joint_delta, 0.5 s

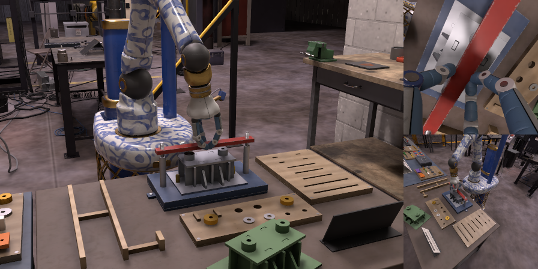R joints -22 11 -9 121 14 48 4, 407 126 964, -3 15 -99, 100 1 -3, 14, tips 0 -32 146, 5 4 146, -6 4 145. Torso joints 519. Base. Camera 1465 -283 1388, -89 33 -33, 35 94 0

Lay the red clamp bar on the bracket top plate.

R502510502507506484493503t500519493i479487483m521487484 B500500500
